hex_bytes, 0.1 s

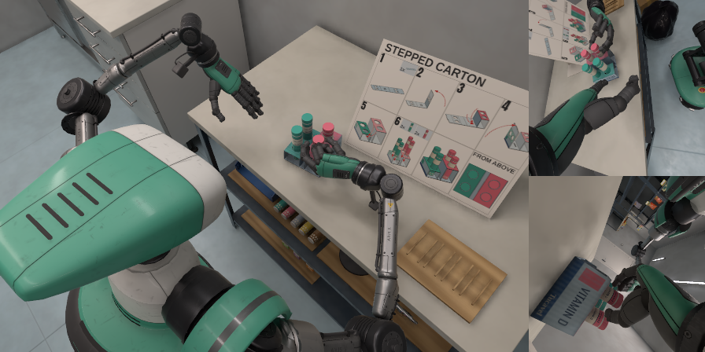R 64 771 624, -25 5 97, -97 2 -26, 45, tips 15 16 124, 24 76 125, 6 77 126, -10 41 64, -22 39 58. L -190 716 737, -31 94 10, -90 -33 28, 62, tips 90 -72 73, 27 -144 97, 4 -153 102, -18 -144 98, -39 -125 83. Base. Camera 878, -8 82 57, 99 10 0

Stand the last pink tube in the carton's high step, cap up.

7707FF7837FE89781388C8008008008008008008008008008008008008008008008008008008008008005B4800800800800800800800800800800800800800800800800800800
